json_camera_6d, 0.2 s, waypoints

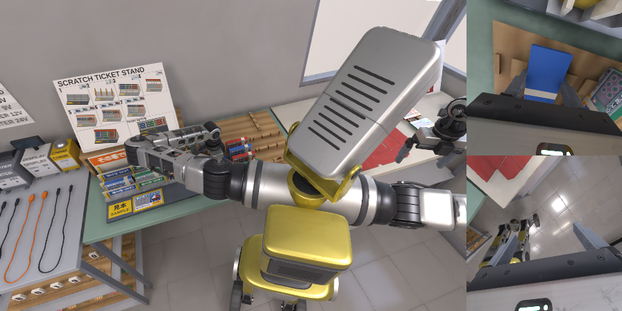R 594 19 725, 3 66 75, 98 13 -16, 110. L -79 38 1065, 4 66 75, -36 -70 62, 63. Base. Camera 852, -3 -66 -75
{"right": {"position": [0.594, 0.019, 0.725], "rotation": [0.202, -0.739, 0.643, 0.979, 0.130, -0.158], "gripper": 0.110}, "left": {"position": [-0.079, 0.038, 1.065], "rotation": [-0.933, 0.293, -0.210, -0.359, -0.696, 0.622], "gripper": 0.063}, "base": [0.000, 0.000, 0.000]}

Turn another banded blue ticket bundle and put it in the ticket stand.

{"right": {"position": [0.570, 0.013, 0.738], "rotation": [0.227, -0.751, 0.620, 0.970, 0.232, -0.074], "gripper": 0.102}, "left": {"position": [-0.076, 0.008, 1.031], "rotation": [-0.936, 0.283, -0.208, -0.349, -0.694, 0.629], "gripper": 0.053}, "base": [-0.001, 0.000, 0.000]}
